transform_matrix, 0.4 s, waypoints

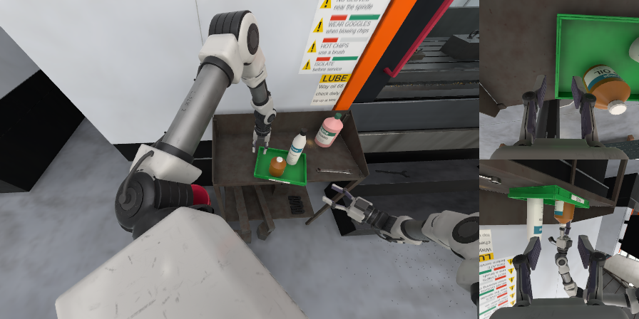R 582 21 103, 0 97 -26, -99 -4 -14, 58. L 534 379 105, -2 -1 -100, 58 -81 0, 40. Camera 107 56 747, 40 44 -81, 74 -67 0
right matrix: 0.147 -0.989 0.001 0.582 -0.257 -0.037 0.966 0.021 -0.955 -0.142 -0.260 0.103; gripper: 0.058
left matrix: 0.813 0.583 -0.020 0.534 0.582 -0.813 -0.014 0.379 -0.024 0.000 -1.000 0.105; gripper: 0.040

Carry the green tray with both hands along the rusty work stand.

right matrix: -0.018 -0.986 0.165 0.589 -0.108 0.166 0.980 0.083 -0.994 0.000 -0.109 0.037; gripper: 0.055
left matrix: 0.804 0.578 -0.142 0.549 0.569 -0.816 -0.101 0.390 -0.174 0.000 -0.985 0.068; gripper: 0.037
